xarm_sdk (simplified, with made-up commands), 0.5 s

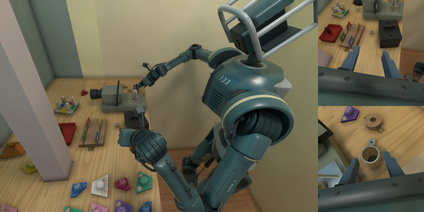R 519 -333 987, 70 -17 -70, -22 -97 1, 56. L 430 202 1115, 45 -71 -54, -89 -35 -28, 50. Base. Camera 310 608 1547, 5 -80 -60, -99 -12 7
right.set_servo_cartesian([518.9, -333.5, 987.1, 179.3, -45.8, -12.4])
right.set_gripper_position(431)
left.set_servo_cartesian([429.6, 202.0, 1114.6, -152.1, -52.5, -91.1])
left.set_gripper_position(389)
base.move(0.0, 0.0, 0.0)

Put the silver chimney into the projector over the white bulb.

right.set_servo_cartesian([530.1, -335.9, 974.4, 179.3, -45.9, -12.4])
base.move(0.1, 0.1, 0.0)
